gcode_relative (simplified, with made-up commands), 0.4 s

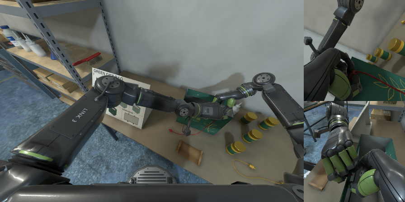R 385 -337 973, -51 27 -82, 47 88 0, 11, tips 11 29 124, 15 67 125, 6 43 73, -9 40 65, -21 40 58. L 372 -332 962, 32 -63 -70, 36 77 -53, 2, tips 20 -34 106, 20 -57 107, 6 -45 63, -10 -43 56, -22 -42 51. Base. Head 0 50. Camera 100 -4 1410, 64 0 -77, 0 -100 0

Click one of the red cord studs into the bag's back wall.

T1 G91 G1 X-1.9 Y0.6 Z-0.6 A0.0 B0.0 C0.0 S13.4
T2 G91 G1 X4.6 Y-0.3 Z-0.8 A-0.1 B-1.5 C0.8 S0.3
